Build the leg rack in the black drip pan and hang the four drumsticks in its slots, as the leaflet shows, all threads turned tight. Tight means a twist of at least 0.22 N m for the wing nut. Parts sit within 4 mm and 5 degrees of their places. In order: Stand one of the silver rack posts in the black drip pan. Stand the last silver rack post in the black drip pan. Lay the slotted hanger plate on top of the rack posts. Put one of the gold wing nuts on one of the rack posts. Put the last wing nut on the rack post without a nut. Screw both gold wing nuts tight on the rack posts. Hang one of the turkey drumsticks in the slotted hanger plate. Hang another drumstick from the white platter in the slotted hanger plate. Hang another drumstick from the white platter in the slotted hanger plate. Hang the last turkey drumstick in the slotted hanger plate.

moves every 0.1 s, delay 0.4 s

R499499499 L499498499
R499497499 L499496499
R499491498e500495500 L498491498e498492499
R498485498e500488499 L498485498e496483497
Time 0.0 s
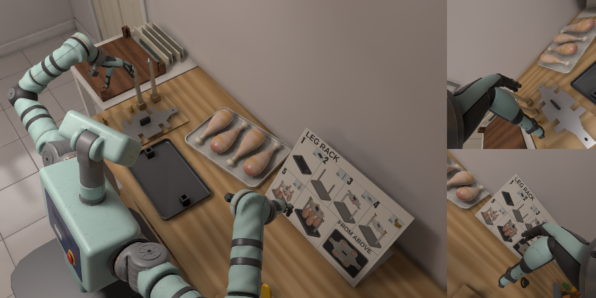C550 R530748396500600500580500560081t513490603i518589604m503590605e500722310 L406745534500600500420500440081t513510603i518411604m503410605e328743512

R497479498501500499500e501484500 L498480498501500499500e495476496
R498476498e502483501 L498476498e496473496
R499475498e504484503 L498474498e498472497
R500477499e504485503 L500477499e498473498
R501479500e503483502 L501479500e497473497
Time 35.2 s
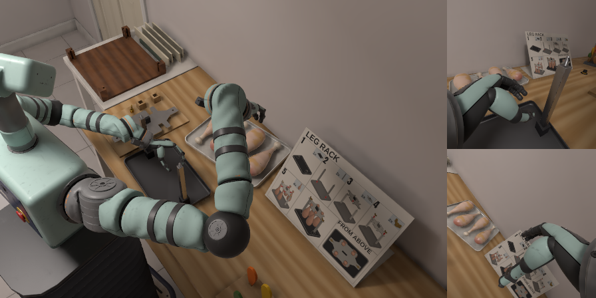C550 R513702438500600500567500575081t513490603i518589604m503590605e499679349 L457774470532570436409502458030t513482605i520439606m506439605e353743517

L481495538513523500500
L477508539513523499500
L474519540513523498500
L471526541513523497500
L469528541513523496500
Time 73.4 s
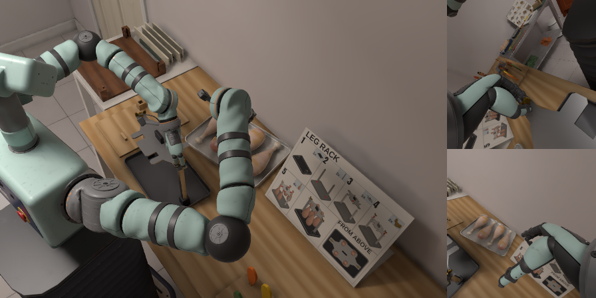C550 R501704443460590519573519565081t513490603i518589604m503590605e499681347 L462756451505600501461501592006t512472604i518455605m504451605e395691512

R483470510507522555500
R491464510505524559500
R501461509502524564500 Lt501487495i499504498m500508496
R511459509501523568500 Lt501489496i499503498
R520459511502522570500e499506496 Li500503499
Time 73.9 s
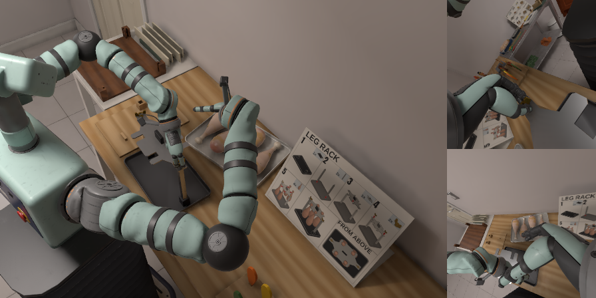C550 R487689450420516558548574546081t513490603i518589604m503590605e498684344 L462756451505600501461501592006t513471605i518455605m504451605e395691512

R526461516503521571500e502507501 Li500503499
R528468521504520569500e506509508
R527481524504519565500e509512514
R525496524501518563500
R520512522497516562500
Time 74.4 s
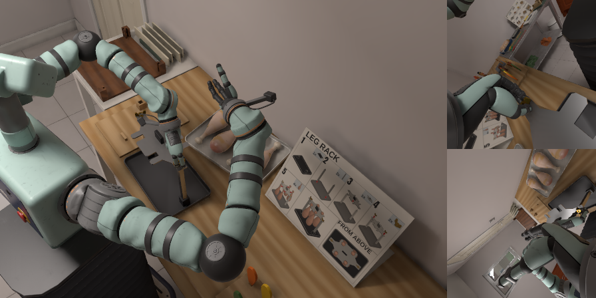C550 R497668457477444580464581546081t513490603i518589604m503590605e497687341 L462756451505600501461501592006t513471604i518455605m504451605e395691512

R515526519493515561500
R511540514489515559500
R510554506486517559500e507509515
R512565495484519557500e504515510
R512571484483520554500e502518504
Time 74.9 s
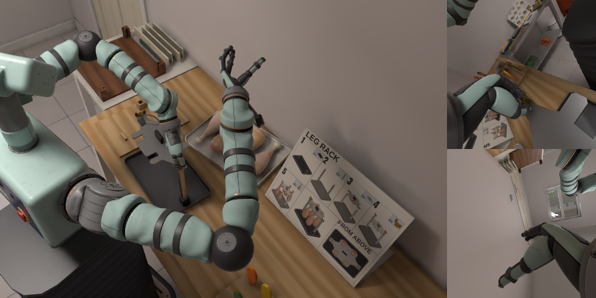C550 R514670469564475572426506567081t513490603i518589604m503590605e502692350 L462756451505600501461501592006t513471604i518455605m504451605e395691512

R509568475484521551500e500518499 Lt500487496i499504499
R502565471484519546500e499519497 Lt500489497i500503499
R496552471485517540500e497513494 Lt500488496i500503499
R490545473485515534500e498512497 Lt500489497
R486536475486512529500e498512496
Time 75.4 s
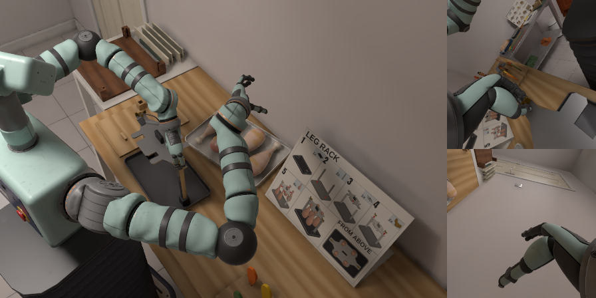C550 R521710463562567540474469592081t513490603i518589604m503590605e503700353 L462756451505600501461501592006t513471604i518455605m504451605e395692512

R486529478489510524500e498512497 Lt500487495i499504498
R488518482491508519500e498507497 Lt500488496
R490513487493506514500e499506499 L498498500
R493507492495503509500e500504500 Lt499489497i500503499
R496503496497501504500e500503500
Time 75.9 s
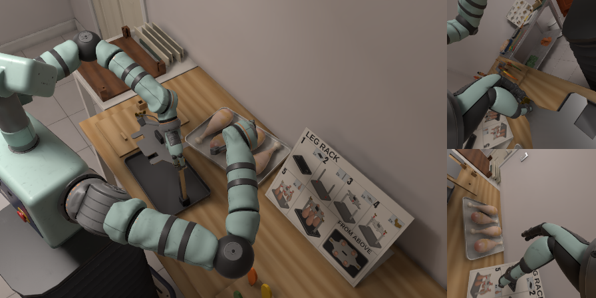C550 R515734448515599508514490599081t513490603i518589604m503590605e502707349 L462756451505600501461501592006t514471605i518455605m504451605e395691512

hold
hold
Lt500487495i500504498
R498498500 Lt499489496i500503499
hold
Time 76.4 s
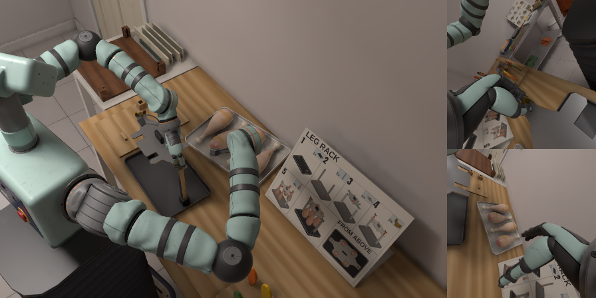C550 R512739443500600500520500598081t513490603i518589604m503590605e501708349 L462756451505600501461501592006t513471605i518455605m504451605e395691512

hold
R497497500
R496496500
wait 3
Re501491500
Re501476498
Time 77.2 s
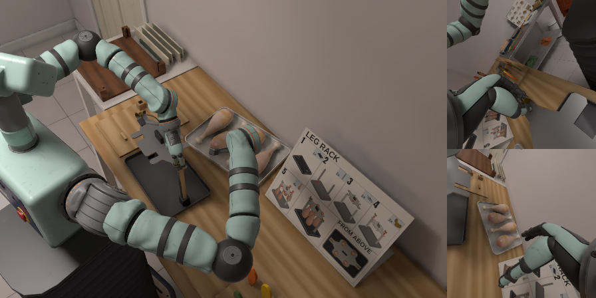C550 R512739443500600500520500598081t513490603i518589604m503590605e501708349 L462756451505600501461501592006t513471604i518455605m504451605e395691512

R498498500e500468498
Re499468498 Le501501499
Re498472500
Re498475501 Lt499487495i499504498
Re498478502 Lt499489496i499503499
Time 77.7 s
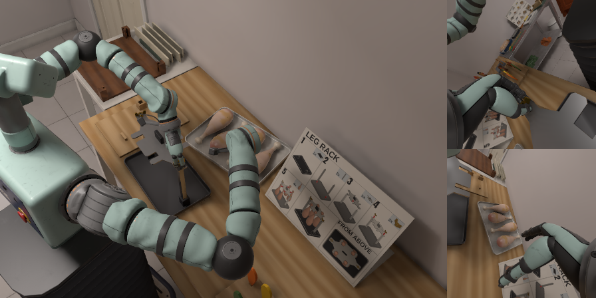C550 R512739444500600500520500598081t513490603i518589604m503590605e501699348 L462756451505600501461501592006t513471604i518455605m504451605e395691512

Re498481502 Lt499488496i499504499
Re498482503 Lt499489496i500503499
Re498483503
Re498484504 Lt499488495i500504498
Re498487503 Lt499489497i500503499
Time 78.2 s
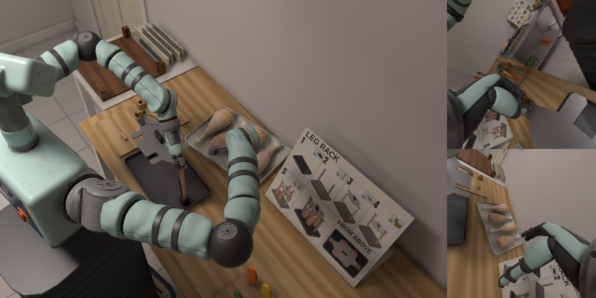C550 R512739444500600500520500598081t513490603i518589604m503590605e500685348 L462756451505600501461501592006t513471604i517454605m504451605e395691512

Lt499488496
Lt499489497
hold
hold
Lt499490497m500507497
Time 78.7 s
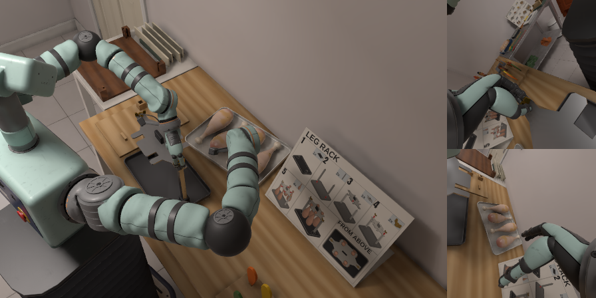C550 R512739444500600500520500598081t513490603i518589604m503590605e499678350 L462756451505600501461501592006t513471604i518455605m504451605e395692512

Lt499495499i500501500m500503499
Lt500501500i500499500m500499500
Li500499500
Lt500502500i500498500m500498500
Lt500502500i500497500m500498500
Lt500504500i500496500m500496500
Lt500505499i500491500m500494499
Lt500504500m500496500
hold
Rt500501500i500499500m500499500
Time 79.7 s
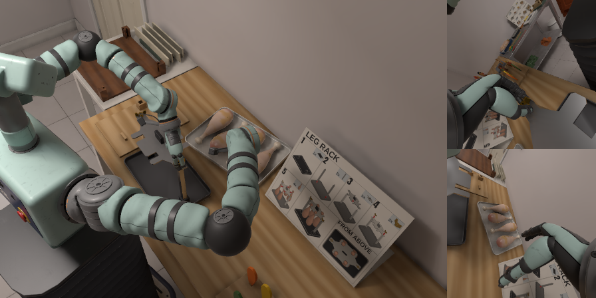C550 R512739444500600500520500598081t513490603i518589604m503590605e499678350 L462756451505600501461501592014t513475605i518450605m503446606e395691512

R497498500500497500500t500506501i500494501m500493500 L499496500
R494499500499491500500t500511501i500489501m500488500 L499492500
R490500501498483499500t500515501i500486501m500488500 L498485501
R486501502498475499500t500513500i500488500m500488500 L496479503t500498500m500502500
R484502503497470500500t500512500i500489500m500488500 L489479514i499501501e486489510
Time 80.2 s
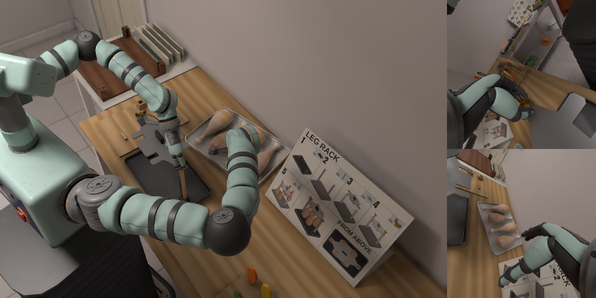C550 R511739444500600500518500598081t513491604i518587605m503588605e499678350 L462755451505600501461501592023t513479605i518444605m503443606e395691512

R484501503497469499500t500512500i500489500m500488500 L480482527e476489517
R483501503497469499500t500513500i500489500m500488500 L473486537500501500500i500501500e467494522
R483501503497468499500t500512500i500488500m500488500 L468489543501502501500e462498523
R483501503497468498500t500509500i500494500m500493500 L466494546503503502500e464497519
R483502502498469498500t500503500i500494500m500495500 L467498546506504503500
